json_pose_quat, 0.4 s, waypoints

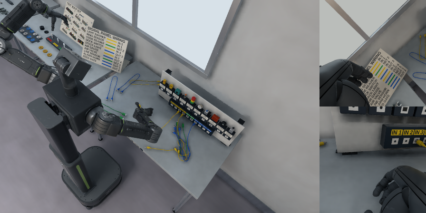R 537 -120 27, 33 49 -81, 83 -56 0, 14, tips 14 20 90, 14 58 91, 5 37 62, -8 33 55, -18 32 51. L 289 445 587, 0 0 -100, -100 0 0, 81, tips 13 10 103, 18 -89 104, 3 -90 105, -11 -90 102, -24 -88 86. Base. Camera -246 -717 1390, 52 32 -79, 65 -75 13
{"right": {"position": [0.537, -0.120, 0.027], "rotation": [0.144, -0.839, -0.449, -0.272], "gripper": 0.014, "thumb": [0.014, 0.020, 0.090], "index": [0.014, 0.058, 0.091], "middle": [0.005, 0.037, 0.062], "ring": [-0.008, 0.033, 0.055], "little": [-0.018, 0.032, 0.051]}, "left": {"position": [0.289, 0.445, 0.587], "rotation": [0.001, 0.707, -0.707, 0.000], "gripper": 0.081, "thumb": [0.013, 0.010, 0.103], "index": [0.018, -0.089, 0.104], "middle": [0.003, -0.090, 0.105], "ring": [-0.011, -0.090, 0.102], "little": [-0.024, -0.088, 0.086]}, "base": [0.000, 0.000, 0.000]}

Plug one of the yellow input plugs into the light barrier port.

{"right": {"position": [0.527, -0.082, 0.026], "rotation": [0.177, -0.777, -0.549, -0.253], "little": [-0.018, 0.032, 0.050]}}
